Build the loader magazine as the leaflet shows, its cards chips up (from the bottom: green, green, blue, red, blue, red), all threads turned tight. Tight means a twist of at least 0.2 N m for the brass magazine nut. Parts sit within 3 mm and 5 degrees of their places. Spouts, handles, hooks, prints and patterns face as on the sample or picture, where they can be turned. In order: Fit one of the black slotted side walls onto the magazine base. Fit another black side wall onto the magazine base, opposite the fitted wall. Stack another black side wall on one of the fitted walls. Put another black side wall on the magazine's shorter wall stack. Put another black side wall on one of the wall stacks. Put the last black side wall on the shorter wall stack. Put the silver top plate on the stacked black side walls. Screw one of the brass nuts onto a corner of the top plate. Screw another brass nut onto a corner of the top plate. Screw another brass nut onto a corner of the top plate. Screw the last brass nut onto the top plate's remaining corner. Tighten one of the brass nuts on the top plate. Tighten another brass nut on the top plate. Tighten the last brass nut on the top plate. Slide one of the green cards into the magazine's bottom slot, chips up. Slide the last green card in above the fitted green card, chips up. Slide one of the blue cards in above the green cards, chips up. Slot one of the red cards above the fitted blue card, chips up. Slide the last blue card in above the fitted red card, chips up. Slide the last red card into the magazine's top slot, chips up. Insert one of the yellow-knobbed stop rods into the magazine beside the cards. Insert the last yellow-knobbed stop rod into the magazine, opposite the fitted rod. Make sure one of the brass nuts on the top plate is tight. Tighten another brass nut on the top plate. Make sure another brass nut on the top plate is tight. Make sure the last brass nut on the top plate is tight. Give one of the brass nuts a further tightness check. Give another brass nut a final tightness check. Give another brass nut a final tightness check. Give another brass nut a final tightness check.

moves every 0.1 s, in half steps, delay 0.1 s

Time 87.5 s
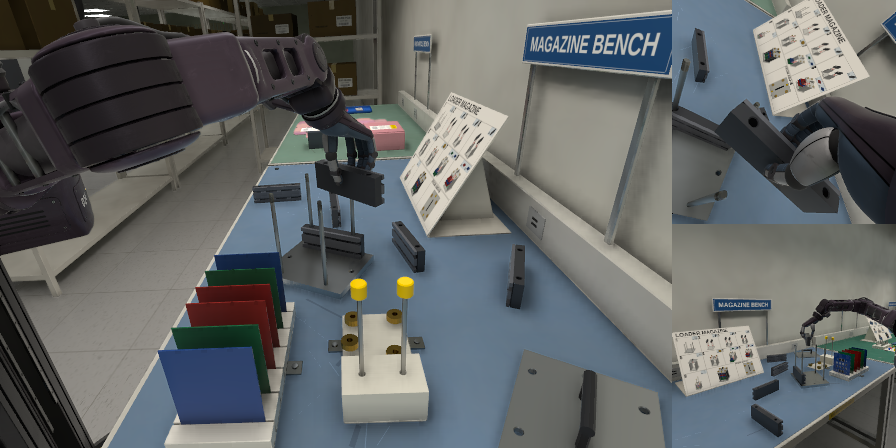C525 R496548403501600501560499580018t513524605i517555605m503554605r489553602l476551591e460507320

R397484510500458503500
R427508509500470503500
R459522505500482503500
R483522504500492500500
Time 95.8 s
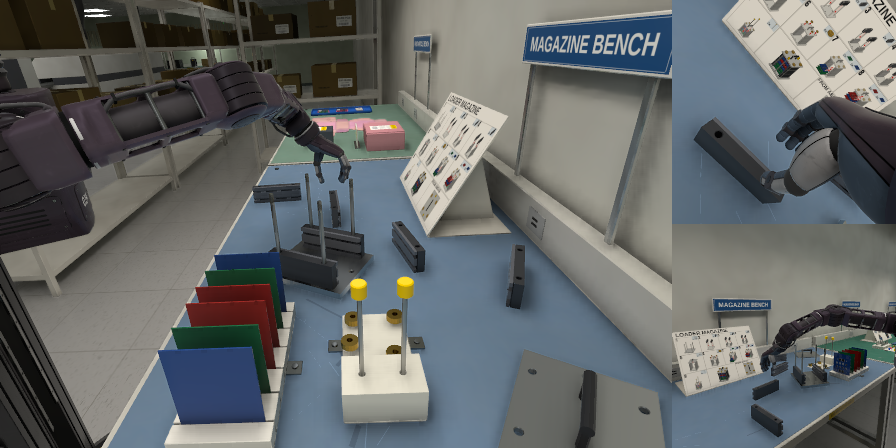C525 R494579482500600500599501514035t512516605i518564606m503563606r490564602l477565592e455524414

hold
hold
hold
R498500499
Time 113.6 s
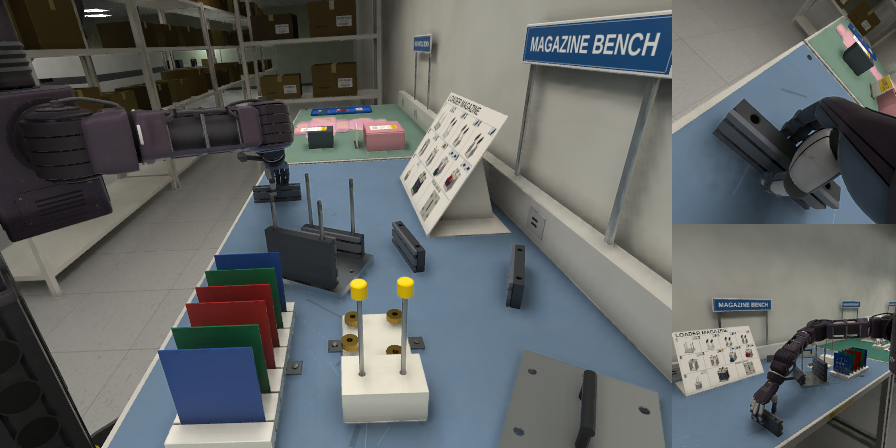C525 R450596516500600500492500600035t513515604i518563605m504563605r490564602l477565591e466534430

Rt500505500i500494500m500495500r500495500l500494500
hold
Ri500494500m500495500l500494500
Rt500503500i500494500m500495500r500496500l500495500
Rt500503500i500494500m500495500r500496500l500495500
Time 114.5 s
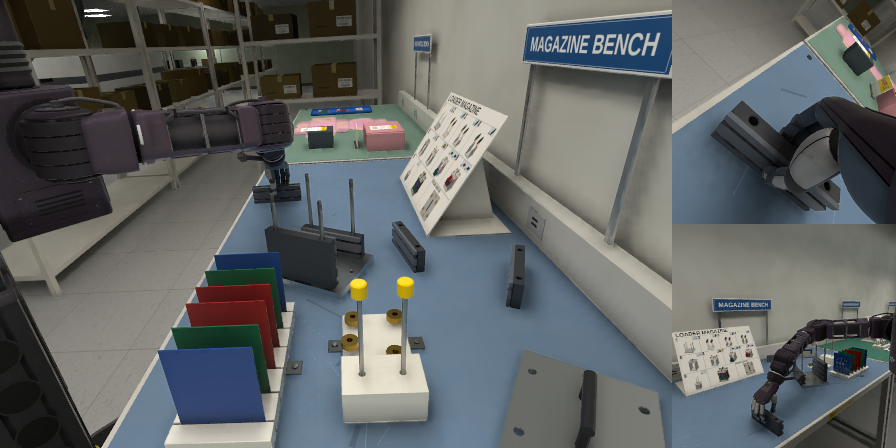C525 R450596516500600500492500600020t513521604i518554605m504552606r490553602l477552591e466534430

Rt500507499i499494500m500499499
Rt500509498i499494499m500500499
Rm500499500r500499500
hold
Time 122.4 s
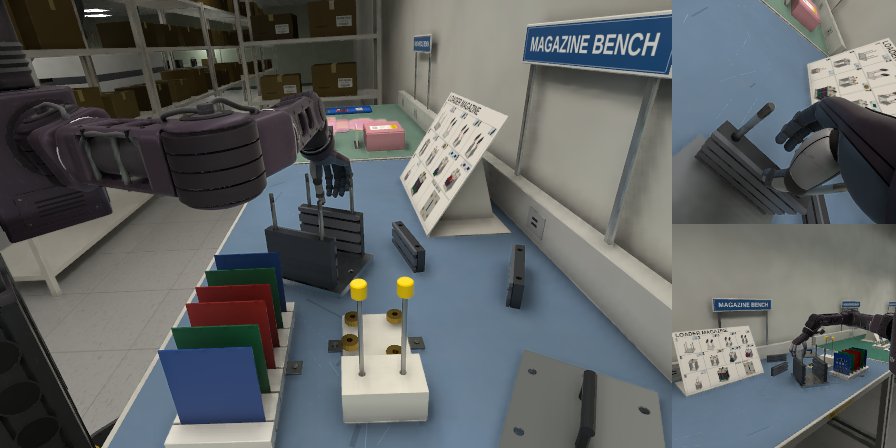C525 R492564430500600500540500592029t513518605i517561606m504560605r489560602l477562592e469523344

R558416497500528500500
R595460493500548500500
R616514490500562500500
R614550492498568499500
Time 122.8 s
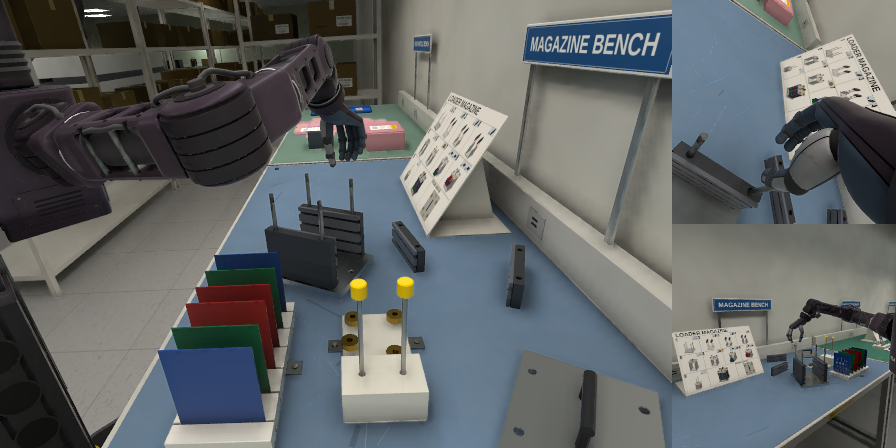C525 R505550429500600500558500581029t513518605i517561606m504560605r489560602l477562592e471519348

R602582494498568499500
R586598497500566497500
R571606497500560497500e519512542
R559604498500554497500
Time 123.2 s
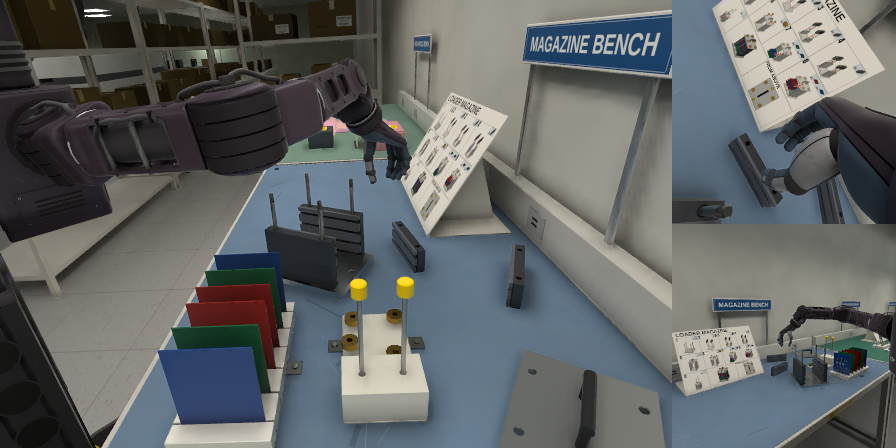C525 R524565428499600499587501549029t513518605i517561606m504560605r489560602l477562592e475521356

R545586499500544497500
R531564500500534497500
R517536499500520497500
R506514500
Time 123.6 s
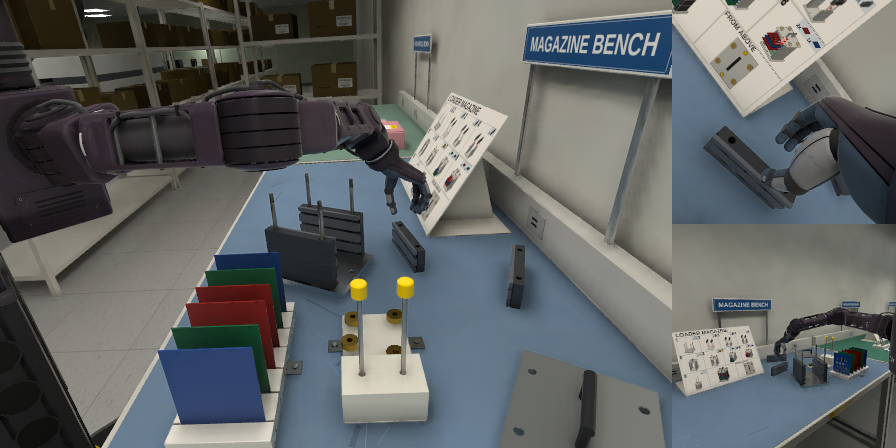C525 R532580427500600499597500524029t513518605i517561606m504560605r489560602l477562592e478523363

hold
R497500500
hold
R497508500
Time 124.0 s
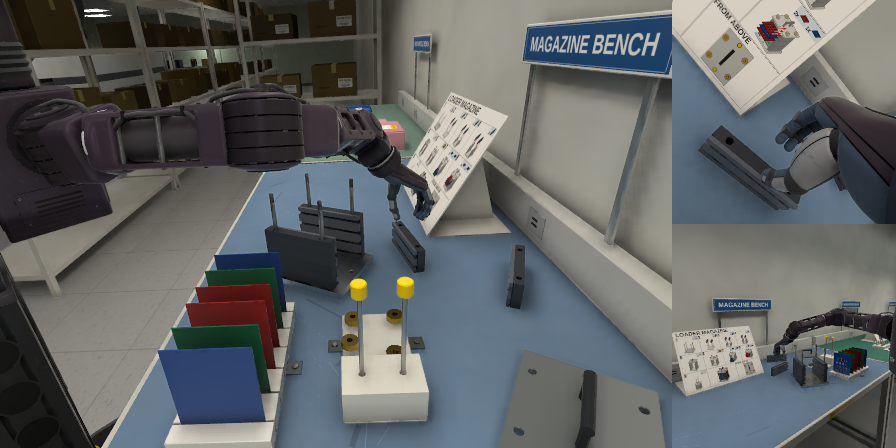C525 R533581427500600499597500523029t513518605i517561606m504560605r489560602l477562592e478523364

R497524500
R497544500
R497560500503500500500
R499562502
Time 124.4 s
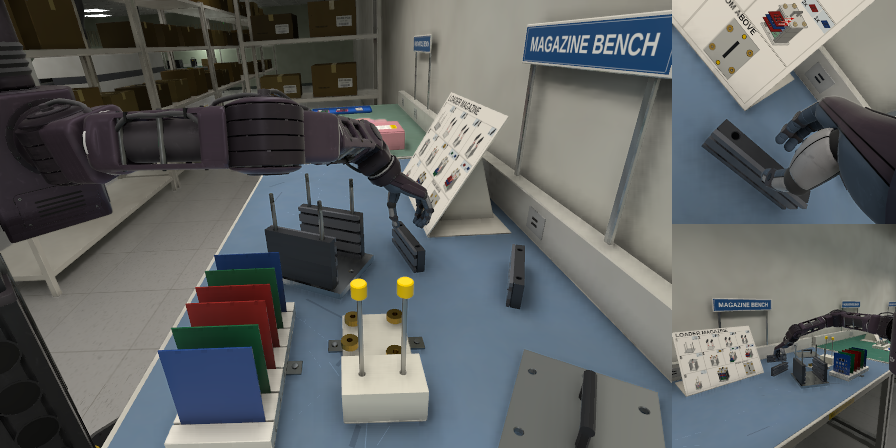C525 R533588427500600499597500522029t513518605i517561606m504560605r489560602l477562592e478526364

R497556500
R499538502
R497520500
hold
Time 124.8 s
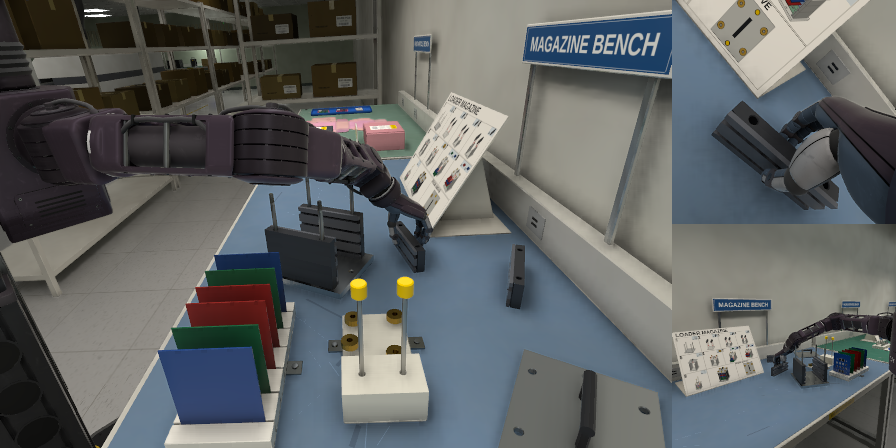C525 R533596427501600501597499522029t513518605i517561606m504560605r489560602l477562592e479529366

hold
R494502500
Rt500505500i500493500m500495500r500495500l500495500
hold
Rt500505500i500493500m500495500r501495500l500495500
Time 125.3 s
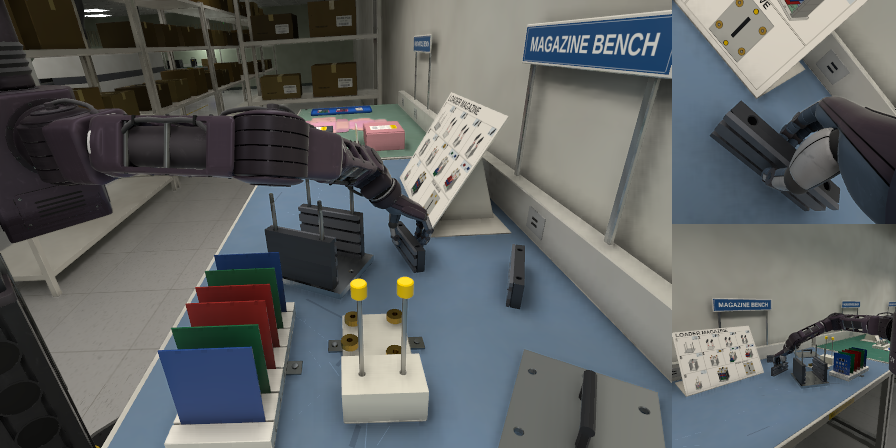C525 R533596427501600501597499522022t513521605i517556606m504557605r489557602l477559592e479529366

Rt500499500i500493500m500495500r501494500l500495500
Ri500498499m500495500r500495500l500495500
Rm500495500r500495500l500495500
Rm500495500r500494500l500495500
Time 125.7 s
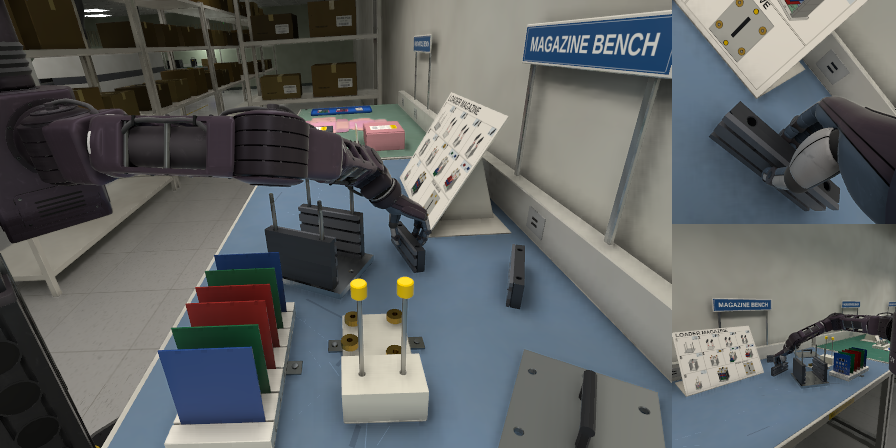C525 R533596427501600501597499522020t513519605i517553605m504552606r489551602l477553592e479529366

Rt500505499i500497499m500500499l500495500
Rt500511498i500494499m500500499r500498499
Rt500512498m500500499r500498499
Rt500511498m500499499
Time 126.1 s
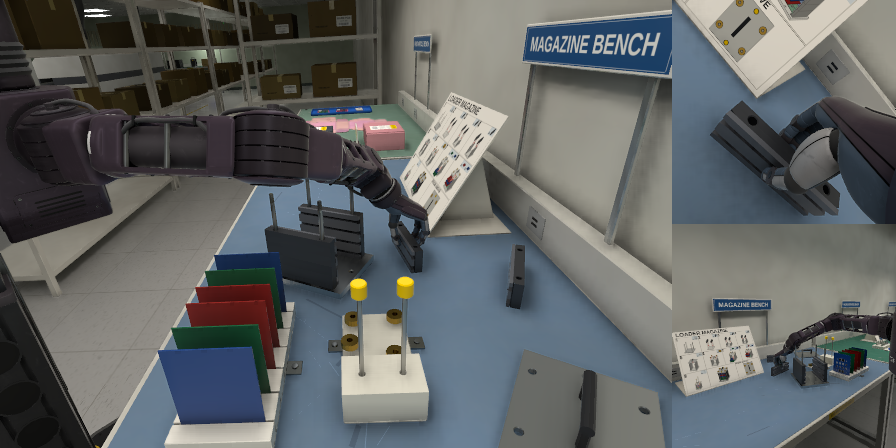C525 R533596427501600501597499522018t513520605i518551605m504551605r489549603l477548592e478529366

Rt500509498r500498499
Rl500499500
Rm500498500
Rt499509498
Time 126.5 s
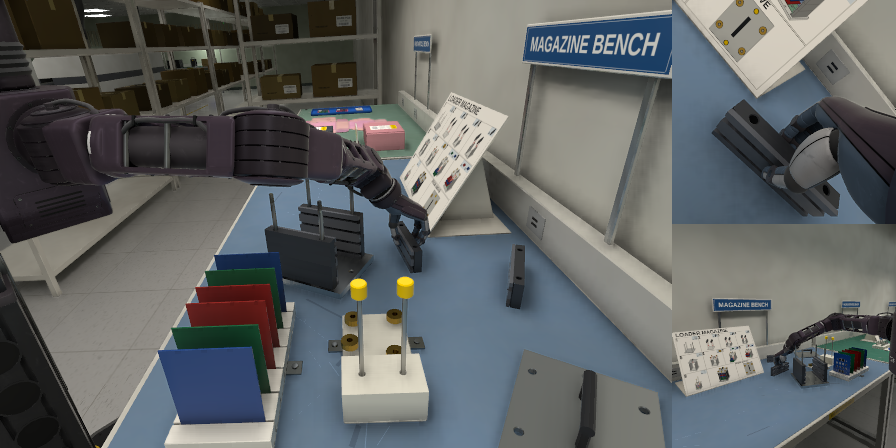C525 R533596427501600501597499522018t513521605i518552605m503551605r489549602l477548592e478529366

hold
R494490500
R493472502
R493442502500496500500
R492414501500494500500
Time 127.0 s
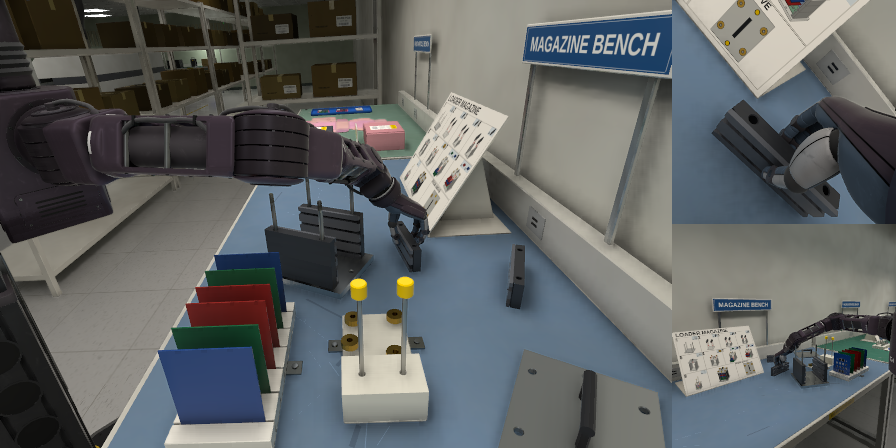C525 R532594428500600500597500523018t513521605i518552606m503551605r489549602l477548592e478527365

R483394501500484500500e489462470
R469382503500472500500e485462462
R454380505500460500500e481464455
R444380505500452500500
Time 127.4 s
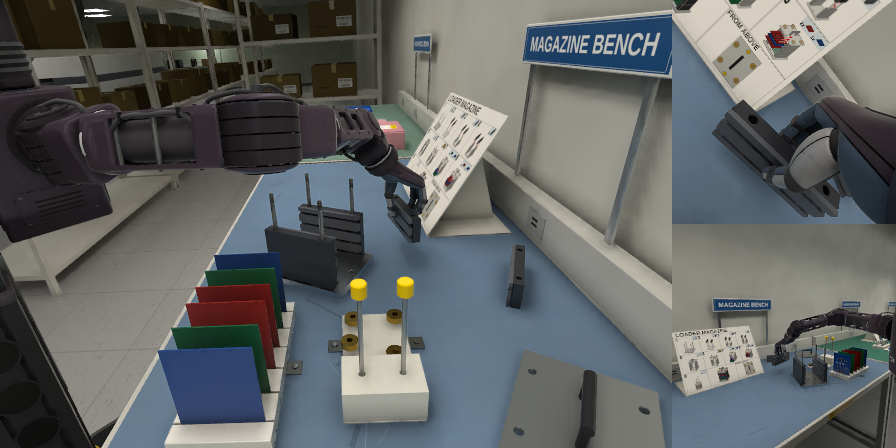C525 R529574428500600500594500535018t513521605i518552606m503551605r489549602l477548592e476521358

R436386504499446502500
R430390506499442502500
R415404507499438502500
R401422508500434500500t498509498i500494498
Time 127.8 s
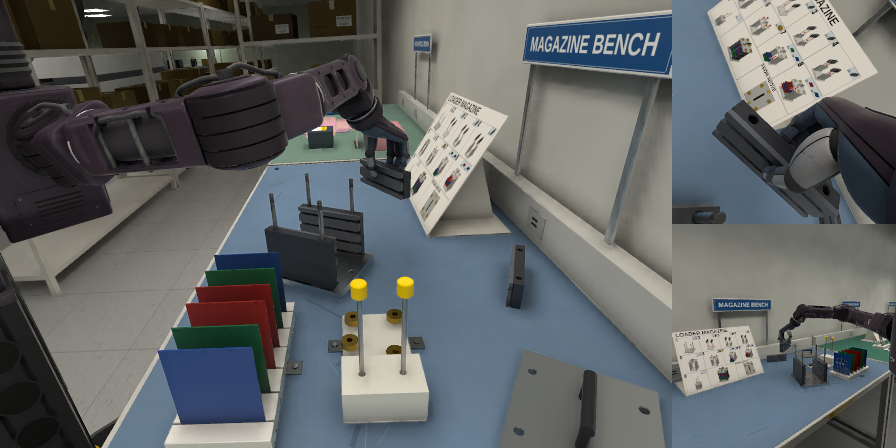C525 R517553429500600500576500565018t513521605i518552606m503551605r489549602l477548592e472517351

R390448509500434500500
R389476508502442501500
R408502506500456503500
R438520505499470502500
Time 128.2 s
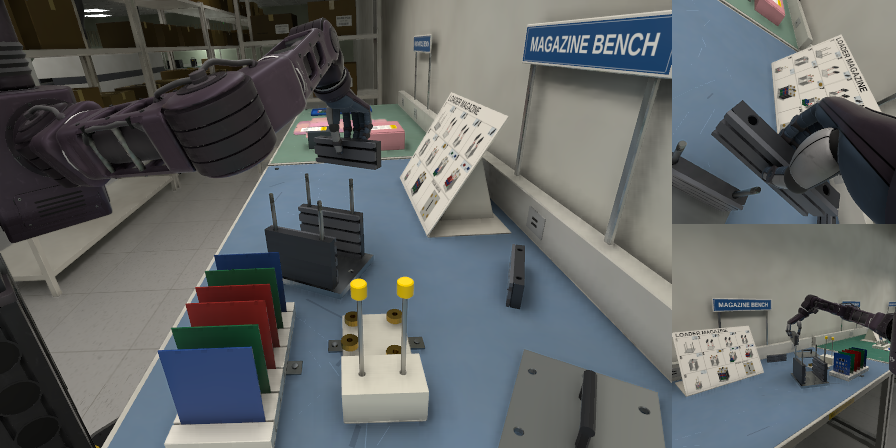C525 R498545430500600500545499589018t513520605i518551605m503551605r489549602l477548592e470518346

R469524503499486502500
hold
hold
hold
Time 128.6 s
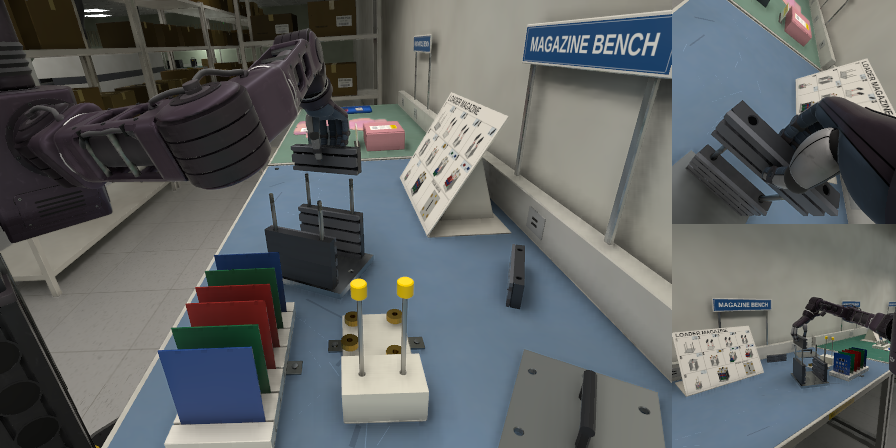C525 R492548430500600500537500593018t513520605i518551605m503551605r489549602l477548592e469520345

R497500503
R499504502
R499508502502502501500
R500512500
R499512502
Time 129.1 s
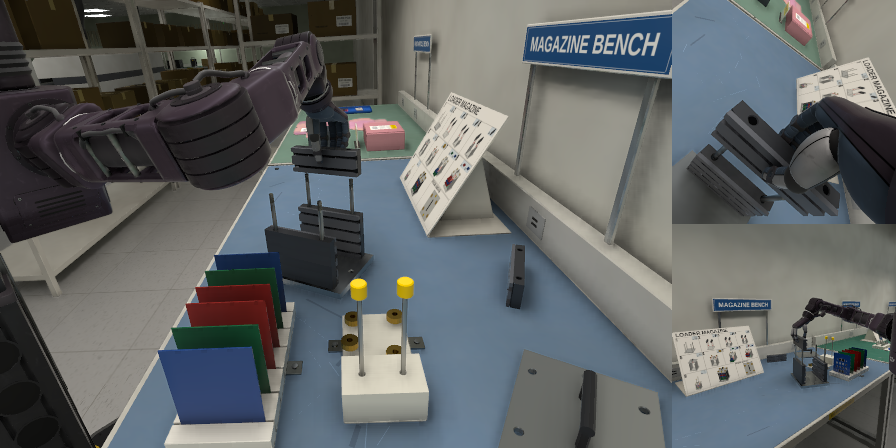C525 R492550430499600500537500593018t513520605i518551605m503551605r489549602l477548592e469520345

R499512502500502500500
R499512502
R497512500
R497512500
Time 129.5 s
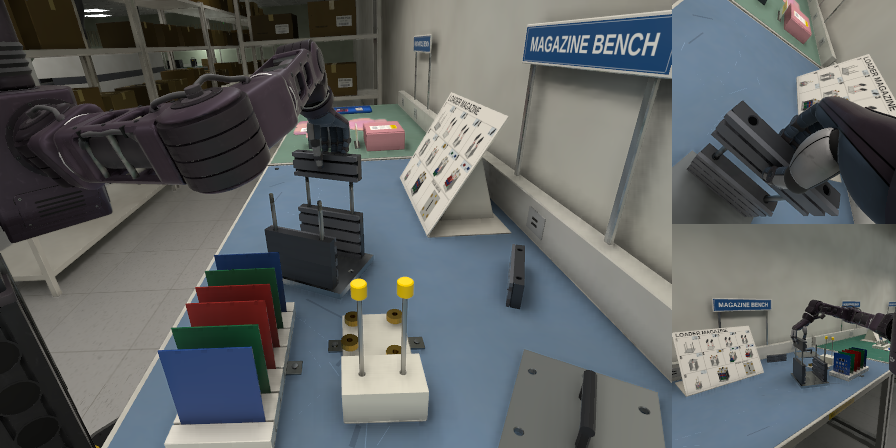C525 R492552430499600501538500592018t513520605i518551605m503551605r489549602l477548592e469521345

R497510500
hold
hold
Rt498509498r501499500l501499500
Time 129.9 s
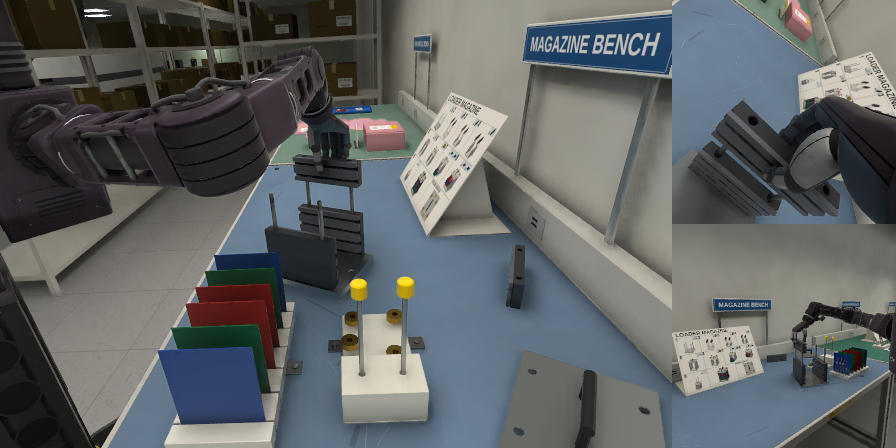C525 R492554430499600501538500592018t513520605i518551605m503551605r489549602l477548592e469521344

hold
hold
R497514503
R497536503
R497558500
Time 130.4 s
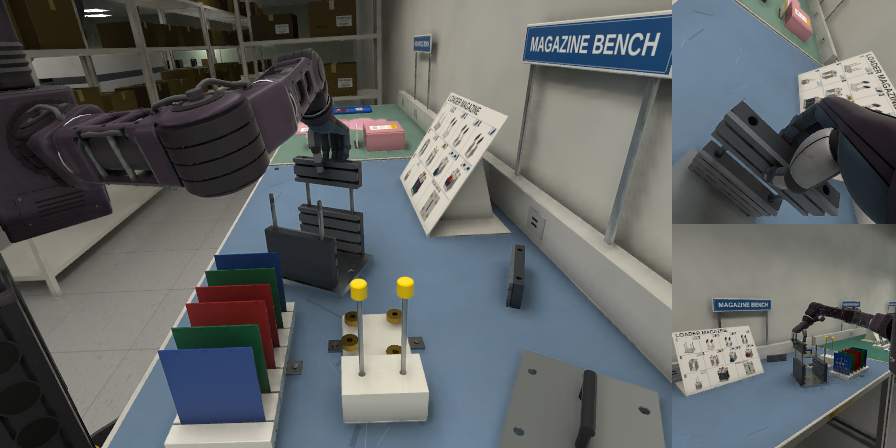C525 R492557430499600501538500592018t512520605i518551605m503551605r490549603l477547592e469522344

R497564500
R497558500
R497542500
R497522500
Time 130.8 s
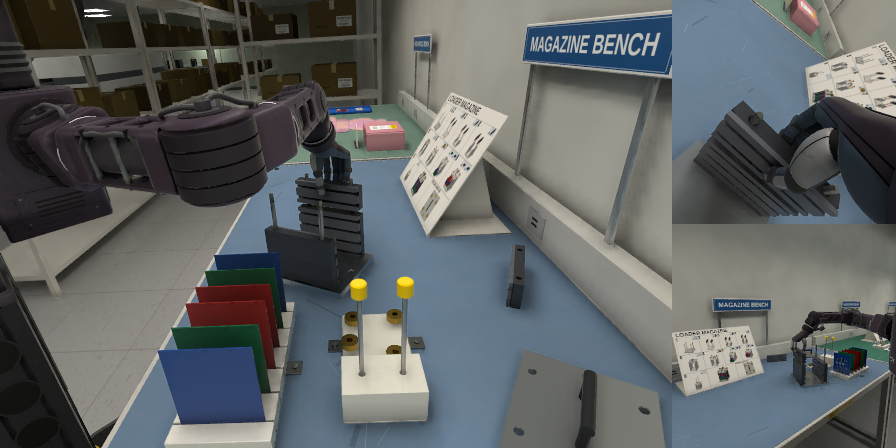C525 R492568430498600501538500592018t512520605i518551605m503551605r490549603l477547592e469525344

R497508500
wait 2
Rt500506499i500496499m500499499
Rt500501500i500499500m500499500r500499500l500500499
Rt500498500i500502500m500502500r500502500l500502500
Rt500496500i500504500m500504500r500504500l500503500
Rt500494500i500508500m500509500r500509500l500508500
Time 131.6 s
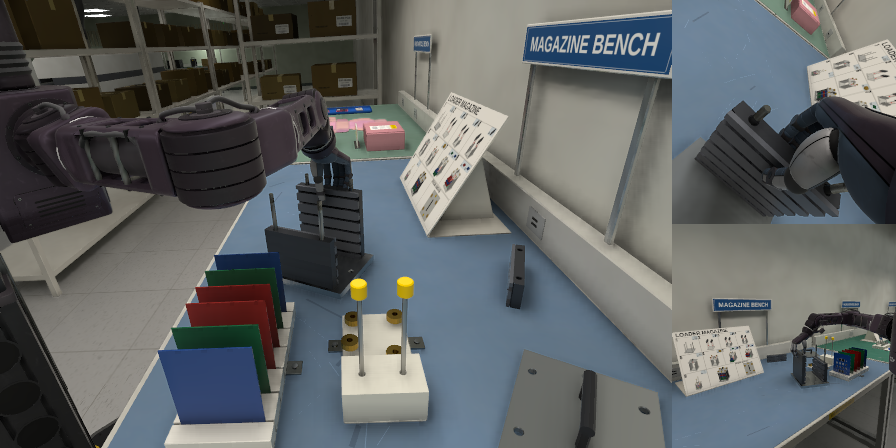C525 R492569430499600501538500592022t512518605i518553605m503552605r490551603l477549592e469525343

R499500502i500510500m500511500r500512500l500513500
R499500502t500498500r500509499
Rt500501500r500506499l500510500
hold
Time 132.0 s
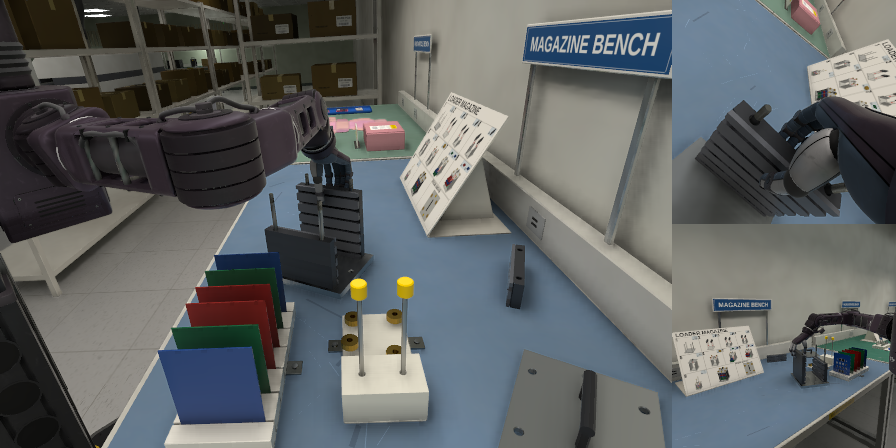C525 R492569430499600501538500592036t513514605i518563605m503563605r490562602l477562592e469525343

hold
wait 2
R499494502
R499474502
R499450502
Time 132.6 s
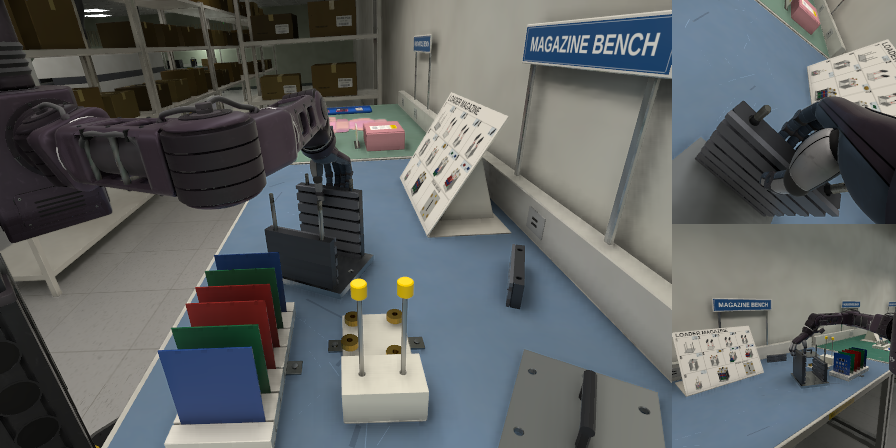C525 R492568430499600501538500592035t513515605i518563605m503563605r490564602l477565592e469525343

R499428502
R499418502e500476506
R496424502
R496442502
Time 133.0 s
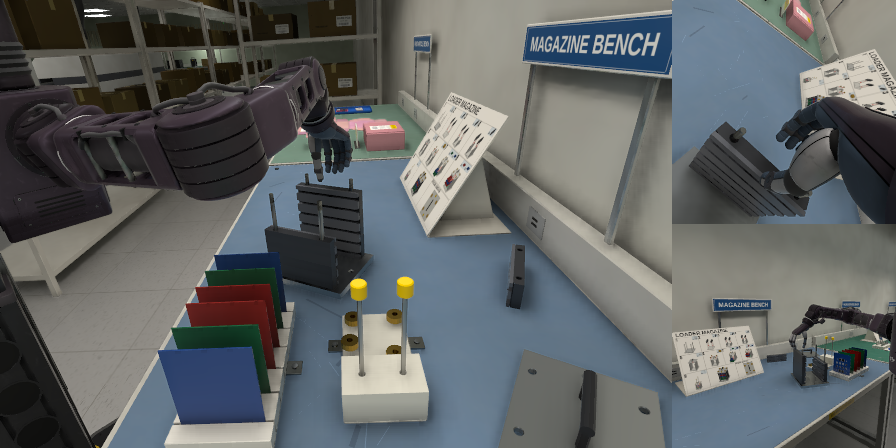C525 R492554430499600501538500592035t513515605i518563605m503563605r490564602l477565592e469521344

R497468500
R499488502
hold
hold
R499500502
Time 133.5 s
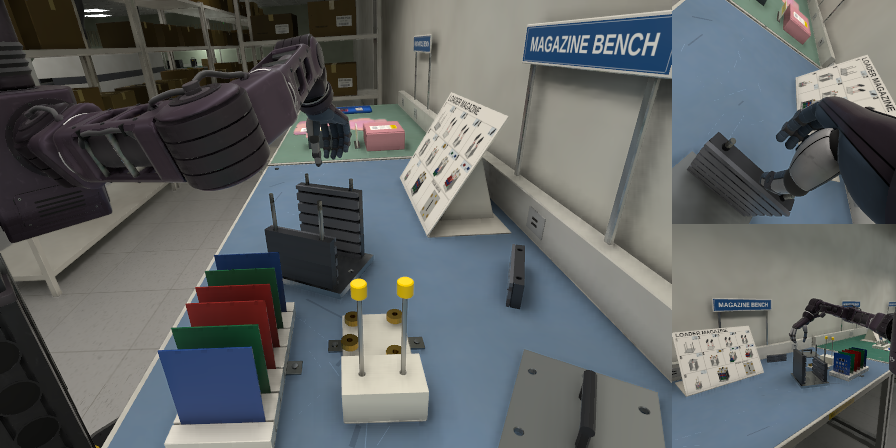C525 R492550430499600501538500592035t513515605i518563605m503563605r490564602l477565592e469520345

hold
hold
R500500503
hold
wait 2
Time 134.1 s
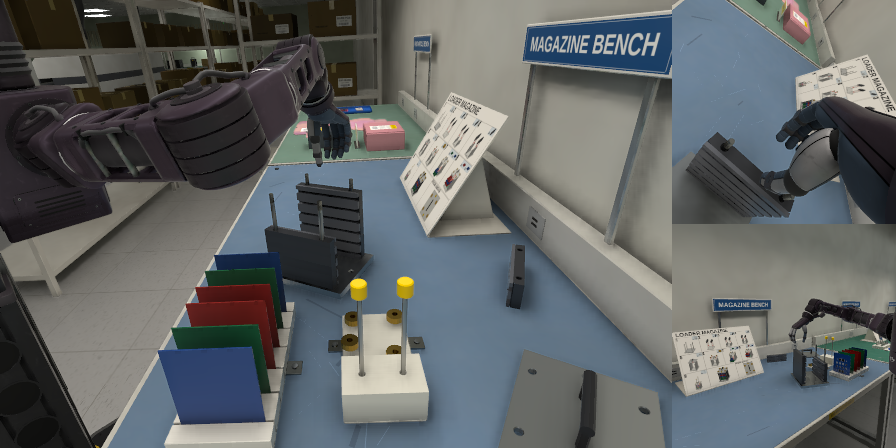C525 R493550431499600501538500592035t513515605i518563605m503563605r490564602l477565592e469520345

B501498500
B508491499
B518482498
B525476498
B522479498
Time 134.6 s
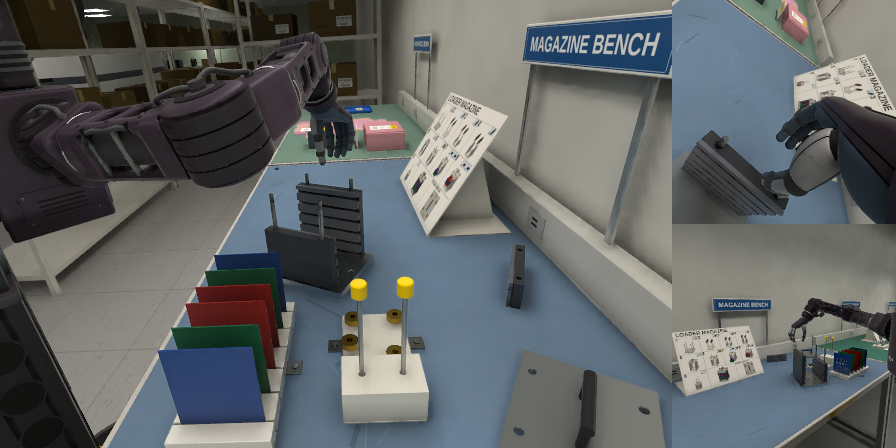C525 R498549430499600501539500592035t513515605i518563605m503563605r490564602l477565592e477520345

B512488499
hold
hold
hold
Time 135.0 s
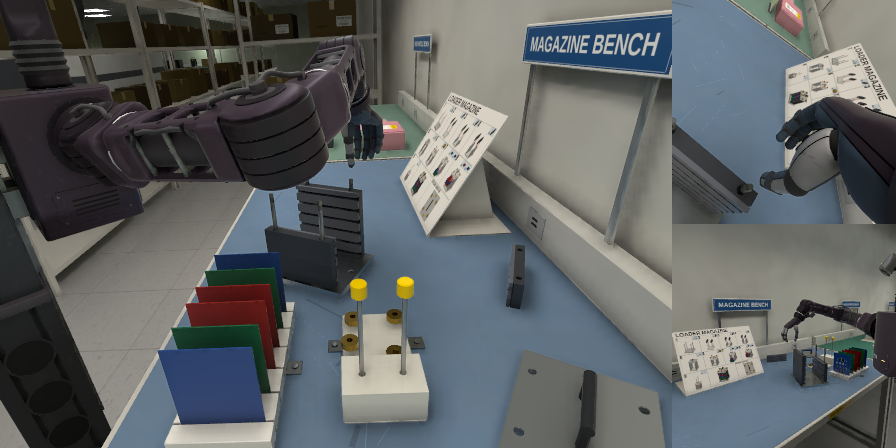C525 R506550430499600501539500592035t513515605i518563605m503563605r490564602l477565592e482520344

hold
hold
hold
hold
